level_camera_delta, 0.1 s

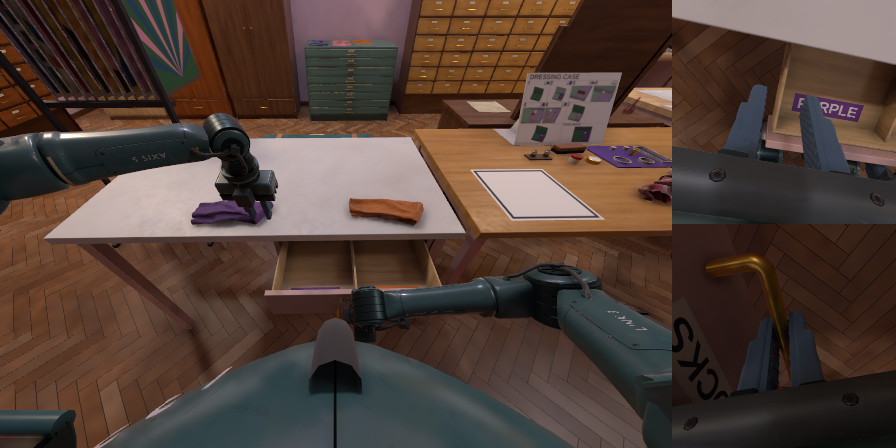R 62 605 240, 0 96 27, 2 27 -96, 10. L -184 370 404, 0 99 17, 100 0 -1, 28. Base. Head 0 45. Camera 1294, 0 71 71, 100 0 0

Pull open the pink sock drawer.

R500501476493501501491 L500500500 B500500500
